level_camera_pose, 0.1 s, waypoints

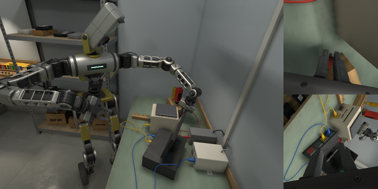R -146 458 625, 68 61 40, 25 -71 66, 33. L 316 635 905, -25 96 14, -83 -29 48, 11. Base. Camera 697, 3 47 88, 100 -5 0
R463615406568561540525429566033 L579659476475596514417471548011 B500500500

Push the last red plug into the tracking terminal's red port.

R463615406568561539525430566033 L579650471471595514414468540000
